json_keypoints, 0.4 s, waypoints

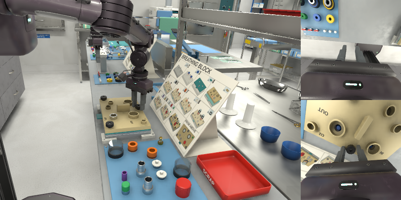R 504 -13 919, 0 0 -100, -57 82 0, 35. L 368 389 1021, 0 0 -100, 0 -100 0, 27. Base. Camera 297 -837 1321, 27 87 -40, 96 -28 6
{"right": {"points": [504.4, -12.9, 1038.6, 520.0, -35.5, 918.6, 489.0, 9.6, 918.6]}, "left": {"points": [367.4, 389.0, 1141.0, 367.8, 365.6, 1021.0, 367.7, 412.4, 1021.0]}, "base": [0.0, 0.0, 0.000]}

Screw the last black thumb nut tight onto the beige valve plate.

{"right": {"points": [504.9, -12.1, 1038.7, 531.8, -13.3, 918.7, 477.7, -11.6, 918.7]}, "left": {"points": [367.2, 388.7, 1141.1, 367.7, 365.4, 1021.1, 367.7, 412.2, 1021.1]}, "base": [0.1, 0.0, 0.000]}
